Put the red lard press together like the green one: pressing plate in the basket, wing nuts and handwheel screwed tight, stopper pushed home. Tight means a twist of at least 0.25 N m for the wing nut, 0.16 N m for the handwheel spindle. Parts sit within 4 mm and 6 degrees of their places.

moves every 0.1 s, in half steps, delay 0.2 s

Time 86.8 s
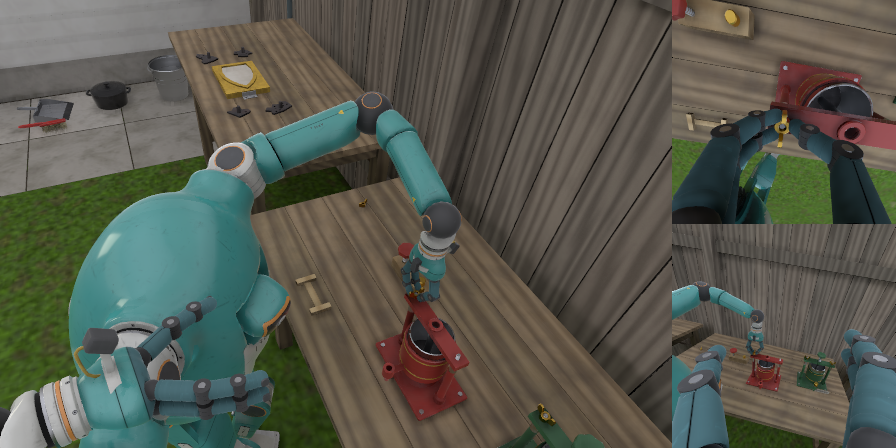C545 R476618313585510553553479418126t500425646i512574647m488574647e440673241 L557711406497600502550504413007t500514645i512491646m488488646e526633469

L496494504t500503500i500496500m500496500
L496492504499498499500t500503499i500495500m500495500
L497492503497498497500t500512499i500485500m500487500
L494494503497500497500t500514499i500485500
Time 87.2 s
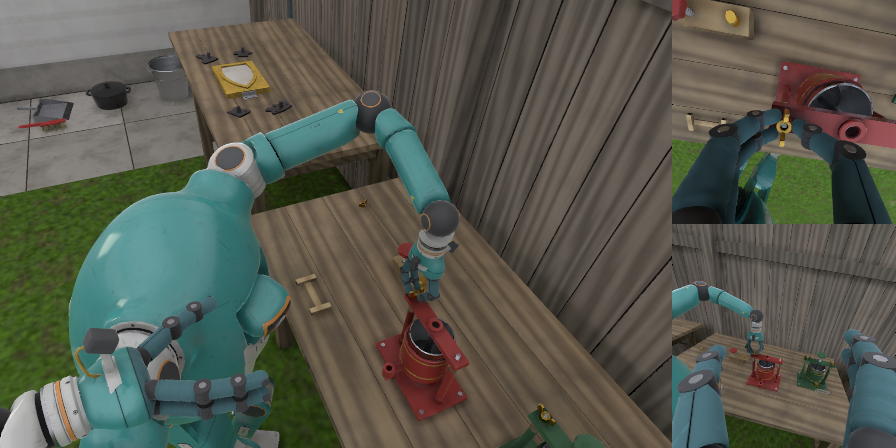C545 R476618313584510553553479418126t500425646i512574647m488574647e440673241 L556711406497600502551503414014t500518646i512488646m488485646e525633471

L479496505499502499500t500511500m500491501
L465498508500506500500t500504500
L464500515500508500500t500499500
L472500523500506500500m500499500
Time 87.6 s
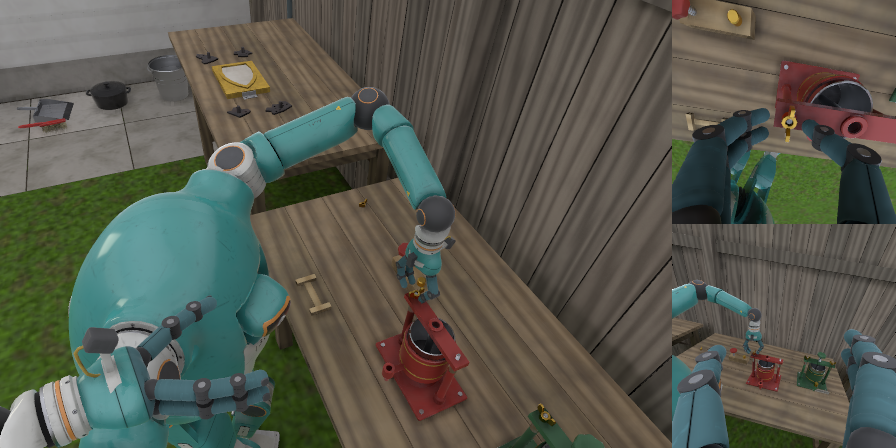C545 R476618313584510553553479418126t500425646i512574647m488574647e440673241 L553710408499600500551501414040t500531645i512474646m488474646e523632474

L485500533500506500500
L496502540500506500500t500496500e480496527
L513502539501506501500t500495500
L528502532501506501500t500494500
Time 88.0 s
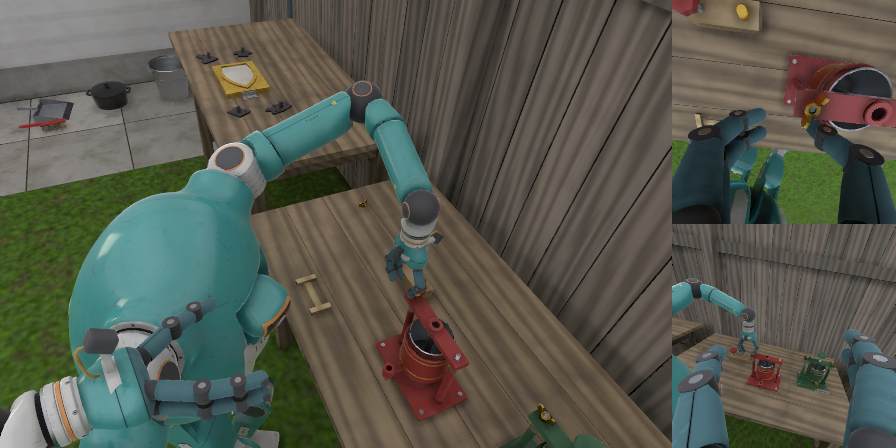C545 R476618313584510553553479418126t500425646i512574647m488574647e440673241 L548709412499600500547500412043t500533646i512473646m488473647e521632478

L540504519501506501500t500494499
L544502503500506500500
L538502483500506500500t500499500
L526502470500506500500
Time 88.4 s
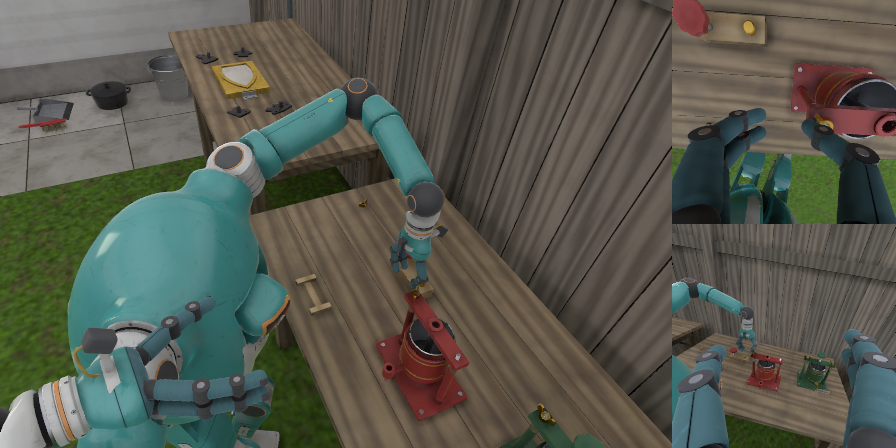C545 R475618313584510553553479418126t500425646i512574647m488574647e440673241 L553710418499600500542501409038t500527645i512472646m488472647e519632481

L510502463500506500500t500503501
L496502461500506500500t500505501
L481500468500508500500t500507501
L468500478500508500500t500508501
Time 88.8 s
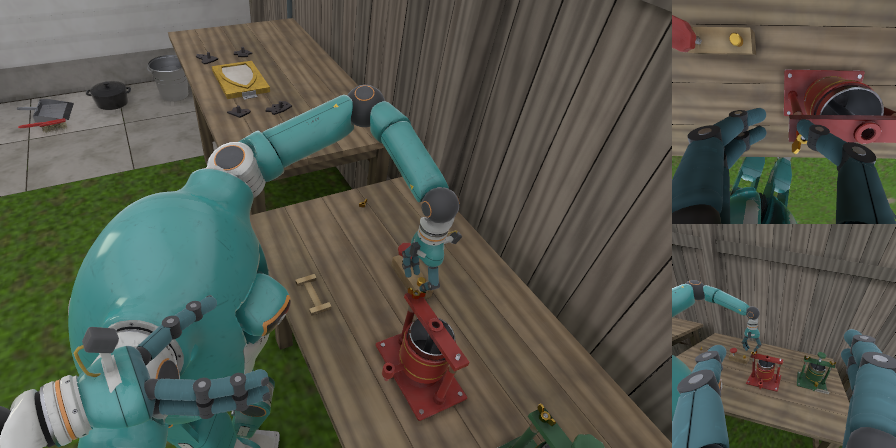C545 R475618313585510553553479418126t500425646i512574647m488574647e440673241 L558710413498600500538501407033t500523644i512472646m488472647e523633476

L460500496500508500500t500507501
L462500511500506500500
L472500526500506500500e482490525
L486502536500508500500t500498500
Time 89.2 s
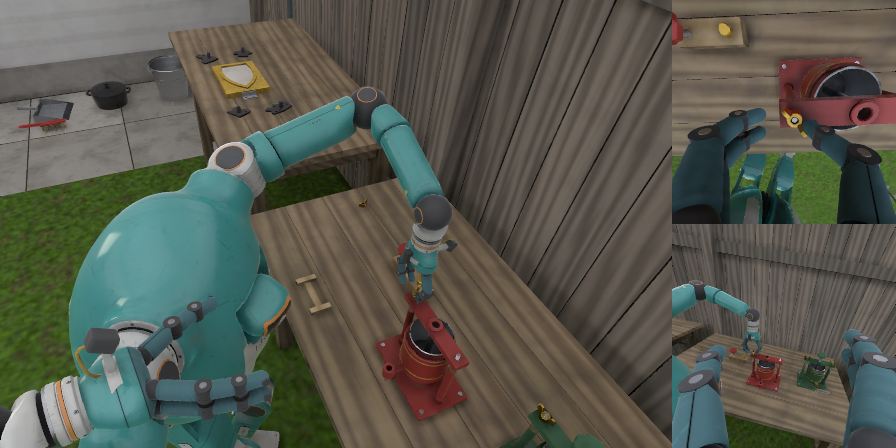C545 R476618313585510553553479418126t500425646i512574647m488574647e440673241 L553710409499600500533501406042t500531646i512472646m488472647e523633474

L501502540499508501500t500496500
L517502538500506503500t500494500
L532502527501506501500t500493499
L546502516501504499500t500492499
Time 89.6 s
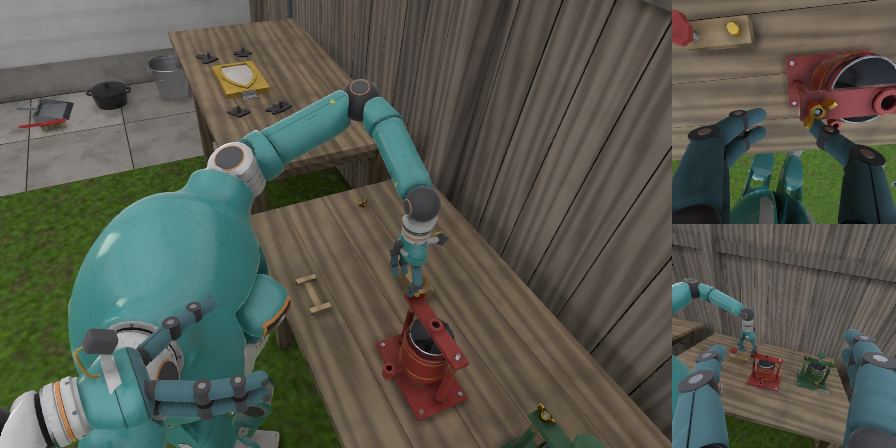C545 R475618313585510553553479418126t500425646i512574647m488574647e440673241 L550710415498600499527499404046t500535646i512472646m488472647e519632481

L545504496501506499500
L536502479501506499500
L522502465500506500500
L507500460500506500500t500503500
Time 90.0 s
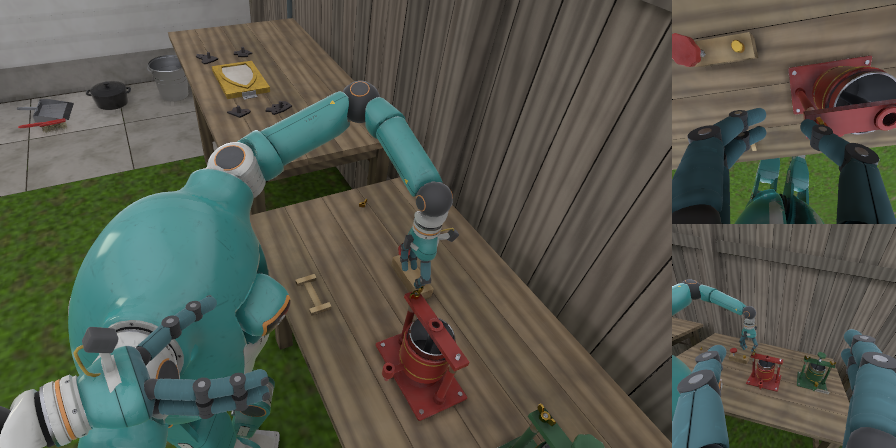C545 R476618313584510553553479418126t500425646i512574647m488574647e440673241 L558710417499600500522500402036t500525645i512472646m488472647e522634478

L490500464500506500500t500505501
L475500471500506500500t500506501
L464502486500506500500t500506501
L459502500500508500500t500506501
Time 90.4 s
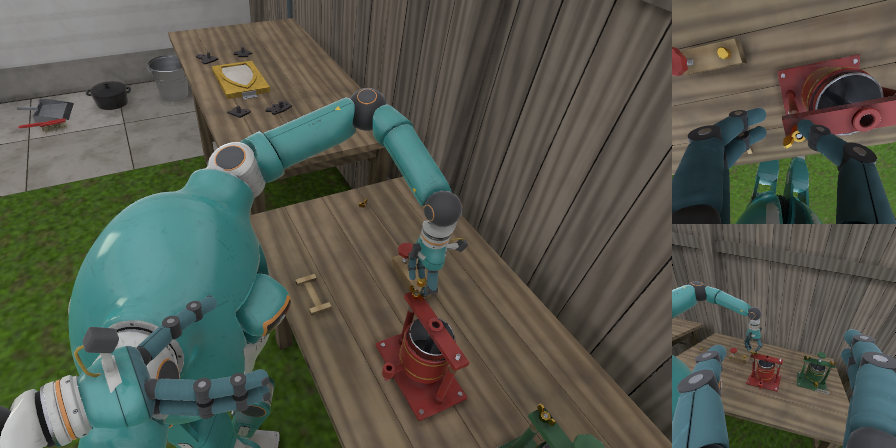C545 R476618313585510553553479418126t500425646i512574647m488574647e440673241 L558710410499600500518500402035t500525645i512472646m488472647e524634474

L465502517500508500500
L477500530500508500500e481490526
L493502537501506501500
L507502539501506501500t500496499
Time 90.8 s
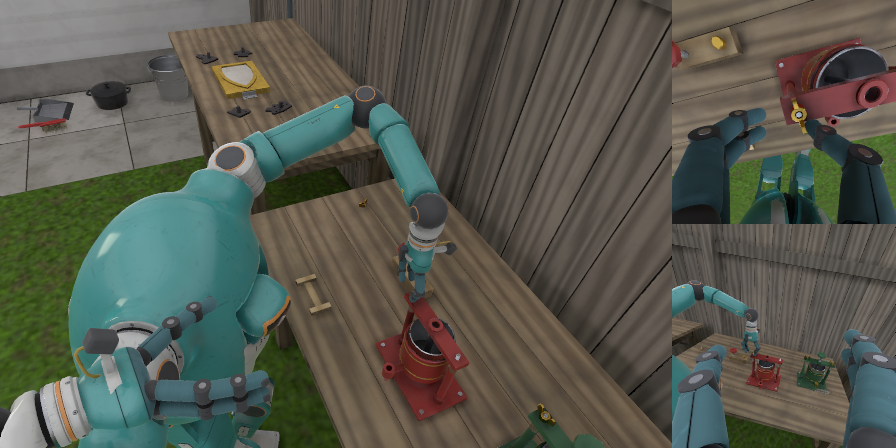C545 R475618313585510553553479418126t500425646i512574647m488574647e440673241 L552710410499600500513500401043t500533646i512472646m488472647e522633476

L522502532501506501500t500494499
L536500523500506500500t500493499
L547502506499506499500t500493499
L544502489500506500500
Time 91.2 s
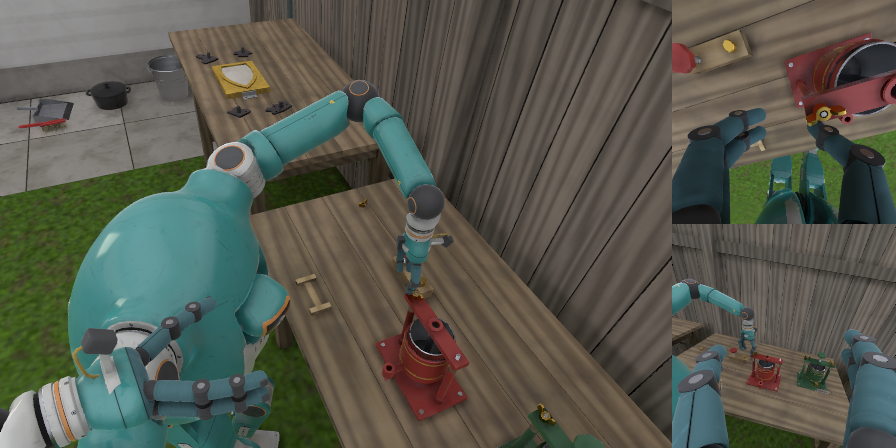C545 R475618313584510553553479418126t500425646i512574647m488574647e440673241 L552711417498600500508500400044t500534646i512472646m488472647e520633481

L532502472500506500500t500498500
L519500463501506499500
L500500462501506499500t500503501
L485500464500506500500t500505501
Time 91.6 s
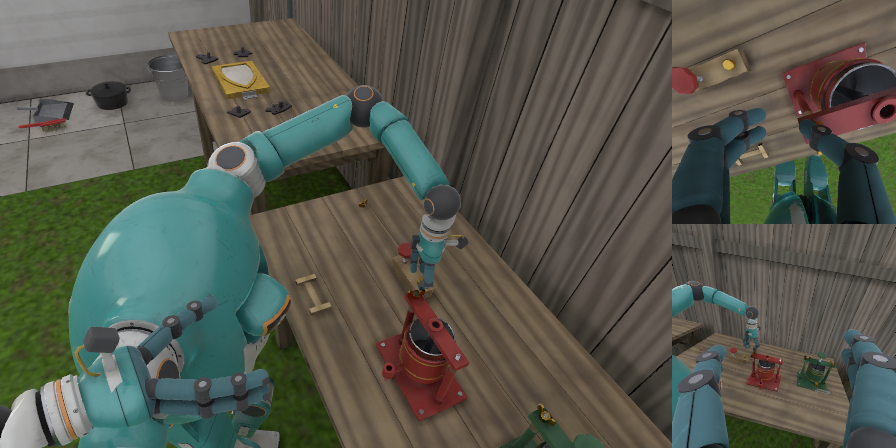C545 R476618313584510553553479418126t500425646i512574647m488574647e440673241 L560711416498600500503500400035t500525644i512472646m488472647e522635477

L472502474500506500500t500506501
L463502487500508500500t500507501
L461502507500508500500t500506501
L467500521500508500500t500504501
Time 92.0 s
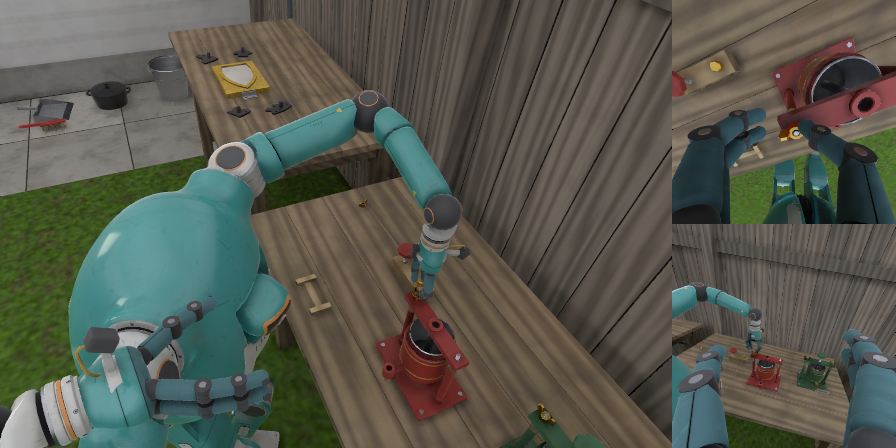C545 R476618313585510553553479418126t500425646i512574647m488574647e440673241 L557711409499600500498500400037t500527645i512472646m488472647e524635474

L483500533500506500500
L497502538499506501500t500499500e481496529
L514502535500508503500t500497500
L528500529501508501500t500495499
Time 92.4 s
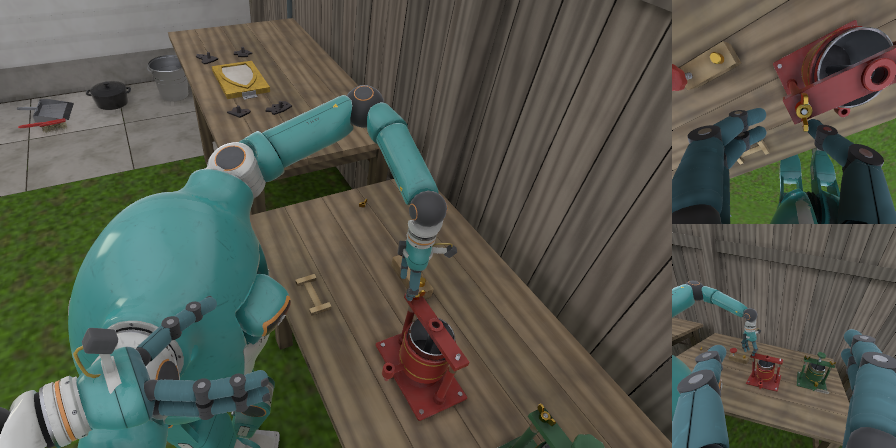C545 R475618313584510553553479418126t500425646i512574647m488574647e440673241 L552711413499600500493500400045t500534646i512472646m488472647e522634478

L539500514501506499500t500493499
L547502500500504497500t500493499
L542502482500504500500t500495499
L529502469500504500500
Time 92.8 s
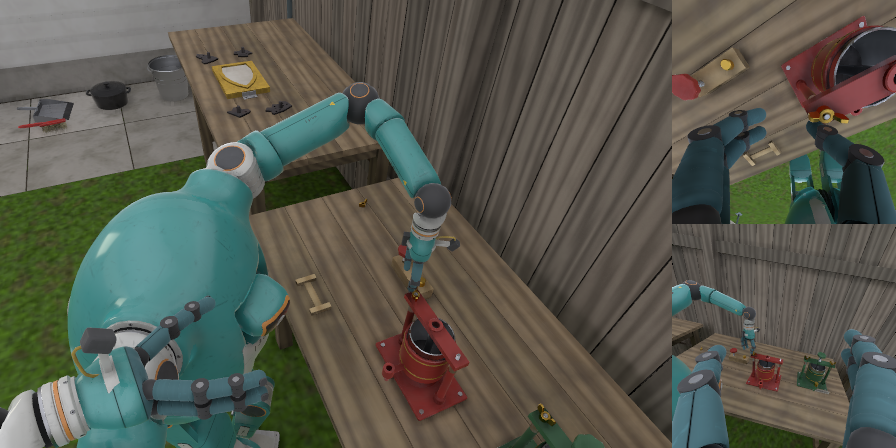C545 R475618313584510553553479418126t500425646i512574647m488574647e440673241 L557711418499600500487500401041t500531646i512472646m488472647e521635479

L512500461501506499500
L495500462501506499500t500503501
L479500469499506499500
L471502478499506499500t500506502
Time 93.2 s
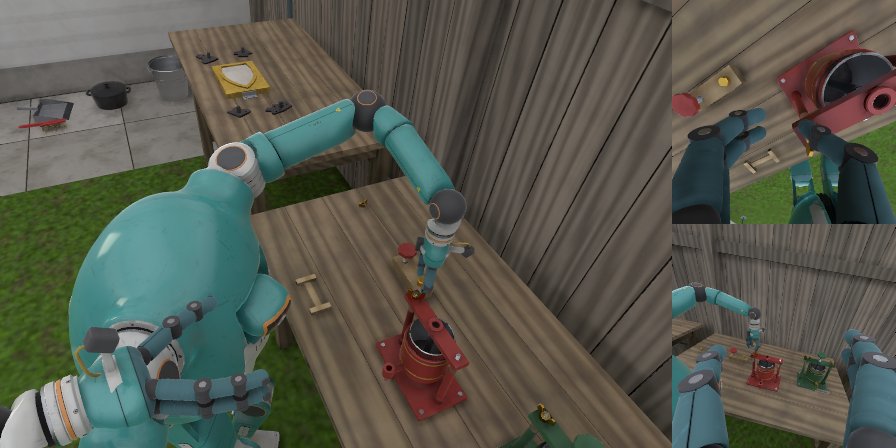C545 R475618313585510553553479418126t500425646i512574647m488574647e440673241 L562711412499600500482500402034t500524644i512472646m488472647e525636474

L477502487t500507502
L484504493500502503500t500508502
Lt500509502
Lt500510502
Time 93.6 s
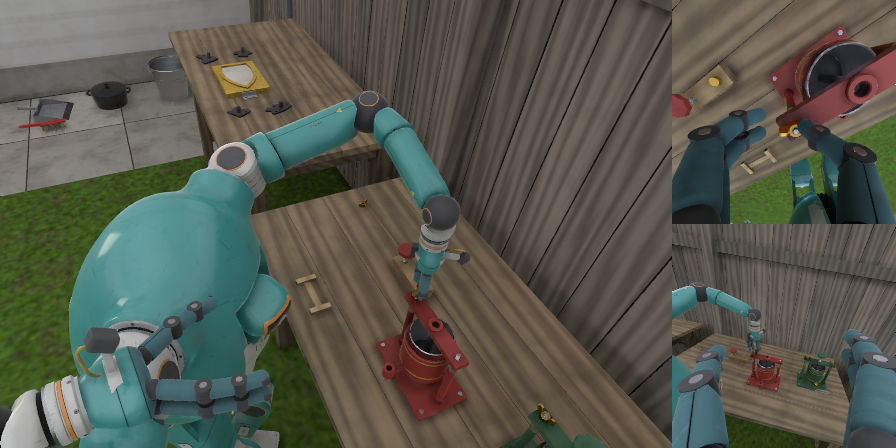C545 R476618313584510553553479418126t500425646i512574647m488574647e440673241 L559711409500600500480500402034t500524644i512472646m488472647e525635474

Lt500509501
L496500499t500506500
Lt500503500
Lt500501500
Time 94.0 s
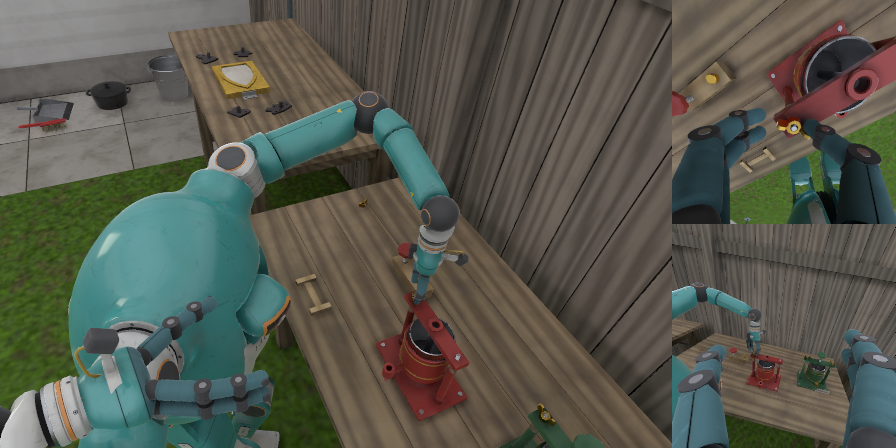C545 R475618313585510553553479418126t500425646i512574647m488574647e440673241 L558711409499600500479499402042t500532646i512472646m488472647e525636473

Lt500497500i500503500m500504500
L500504497500502500500t500488500i500511501m500511500
L501506493t500487500m500511500
L501506493500502500500t500487499i500505500m500505500
L501504496t500493499i500504500m500504500
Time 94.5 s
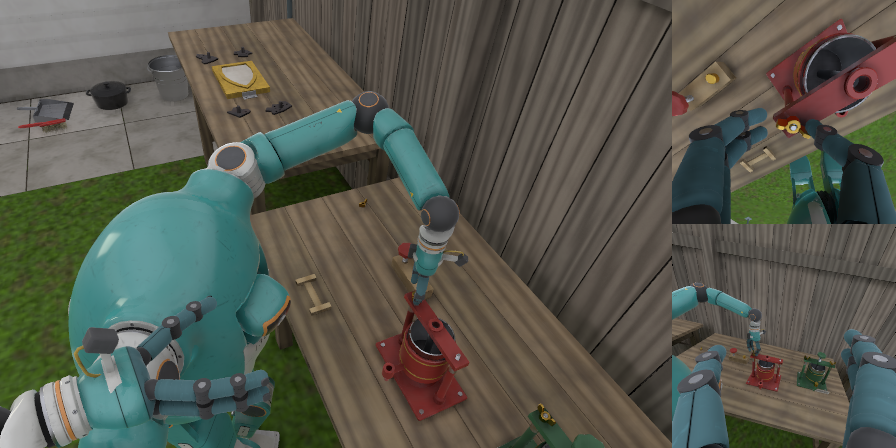C545 R475618313585510553553479418126t500425646i512574647m488574647e440673241 L558711408499600500479499402039t500531646i512475646m488476647e525636473

L500504497500502500500t500497499i500502499m500501500
L498502496t500495498i500505499m500504499
L497500494t500494498i500506498m500505498
L498500493m500504499
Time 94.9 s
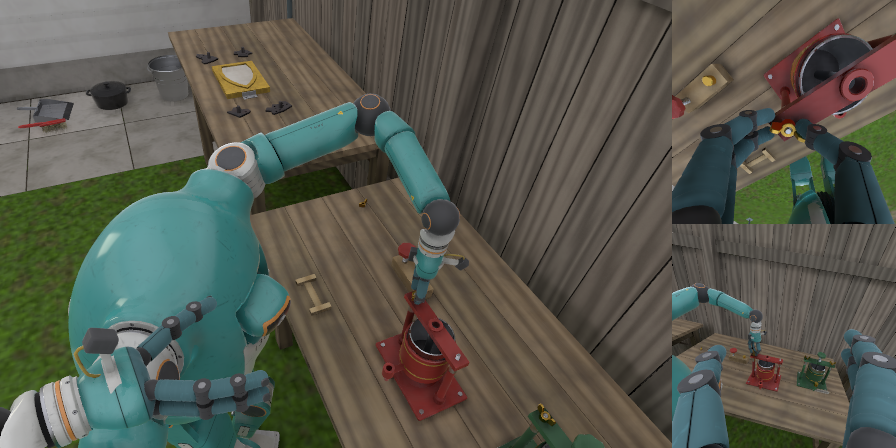C545 R475618313585510553553479418126t500425646i512574647m488574647e440673241 L558712407499600500478499403022t500521646i512482647m488483647e526636472

Lt500496499m500503499
L498500496500506500500i500501500
L498500496500536500500t500499500i500500501m500501500e501496496
L497500494500570500500
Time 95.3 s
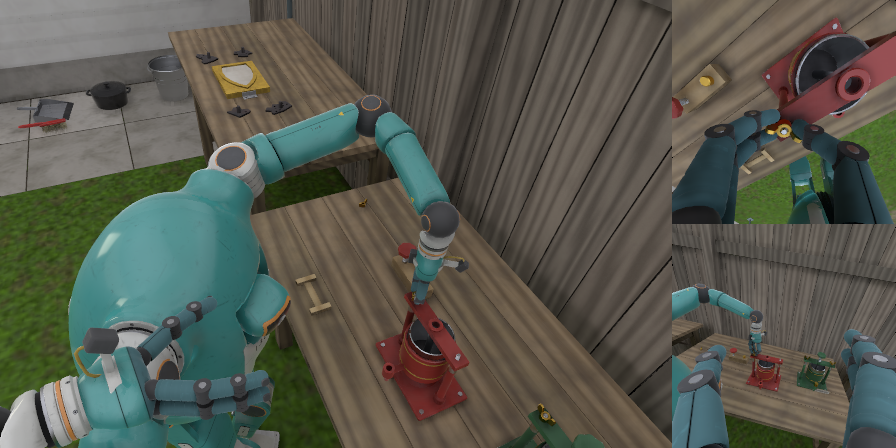C545 R476618313584510553553479418126t500425646i512574647m488574647e440673241 L558713406499600500477499403013t500517644i512488645m488486646e526636471

L496500496500586500500
L496500496499590499500m500502500
L496500499499590499500
L496500499500590500500e500504500
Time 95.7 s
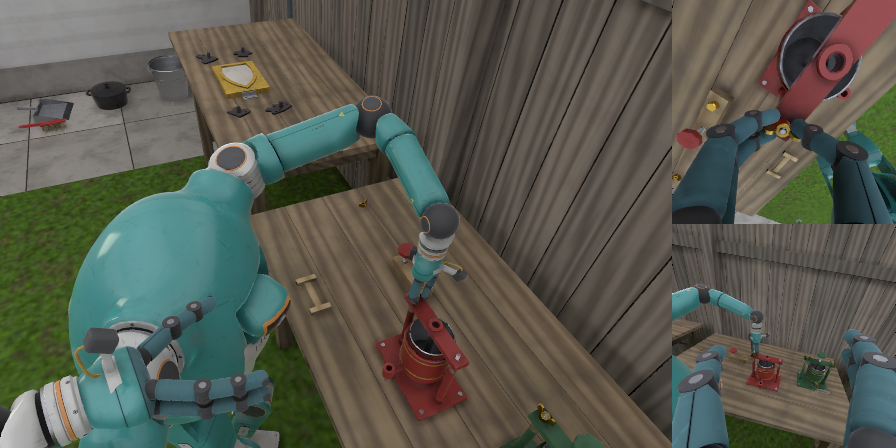C545 R476618313584510553553479418126t500425646i512574647m488574647e440673241 L557712405499600500439499421013t500516644i512487646m488485646e526637471

L496500499500590500500
L496500499500590500500
L494500500500590500500
L496500502500590500500t500501500i500497500m500500499
